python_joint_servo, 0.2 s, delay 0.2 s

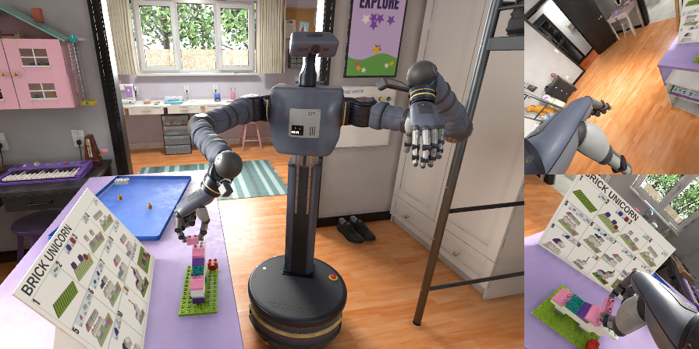R joints 86 22 -93 59 53 -93 105, 697 -247 157, 1 -1 -100, 40 -91 1, 15, tips 15 26 124, 15 67 125, 7 45 62, -10 43 56, -22 42 51. L joints 81 61 -47 110 71 -98 40, 526 309 372, 0 0 -100, -100 0 0, 96, tips 15 12 123, 21 -106 124, 4 -106 125, -13 -107 122, -28 -104 102. Torso joints 705. Base. Camera 1354 74 614, -91 -18 -36, -20 98 0
right.servo_j([1.505, 0.382, -1.628, 1.038, 0.924, -1.631, 1.828])
right.gripper.move(0.015)
right.move_thumb(0.015, 0.026, 0.124)
right.move_index(0.015, 0.067, 0.125)
right.move_middle(0.007, 0.045, 0.062)
right.move_ring(-0.010, 0.043, 0.056)
right.move_little(-0.022, 0.042, 0.051)
left.servo_j([1.409, 1.064, -0.818, 1.925, 1.237, -1.703, 0.695])
left.gripper.move(0.096)
left.move_thumb(0.015, 0.012, 0.123)
left.move_index(0.021, -0.106, 0.124)
left.move_middle(0.004, -0.106, 0.125)
left.move_ring(-0.013, -0.107, 0.122)
left.move_little(-0.028, -0.104, 0.102)
torso.move(0.705)
base.move(0.000, 0.000, 0.000)

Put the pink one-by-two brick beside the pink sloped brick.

right.servo_j([1.492, 0.382, -1.630, 1.037, 0.914, -1.618, 1.833])
right.gripper.move(0.000)
right.move_thumb(0.016, 0.045, 0.118)
right.move_index(0.018, 0.047, 0.119)
right.move_little(-0.022, 0.042, 0.050)
left.servo_j([1.409, 1.064, -0.818, 1.925, 1.237, -1.704, 0.696])
